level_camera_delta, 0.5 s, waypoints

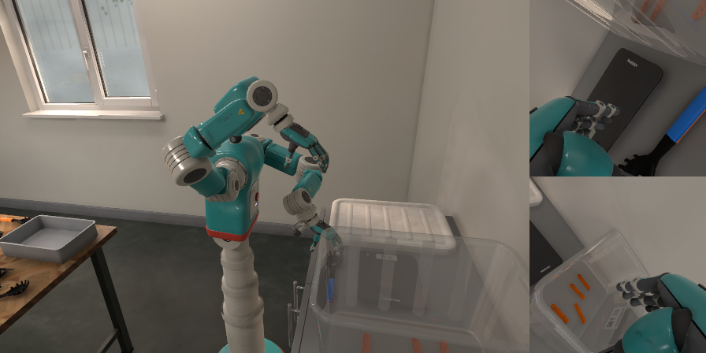R 68 265 630, 0 100 0, 97 0 -25, 63, tips 10 -8 81, 14 69 82, 3 70 83, -8 70 80, -19 69 68. L 137 577 755, 0 100 0, -96 0 29, 63, tips 10 8 81, 14 -68 82, 3 -70 83, -8 -70 80, -19 -69 68. Camera 681, -2 41 91, 100 5 0

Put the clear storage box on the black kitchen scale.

R500500500500500500500 L506525486500498501485t500488501i500508500m500511500r500511500l500508504
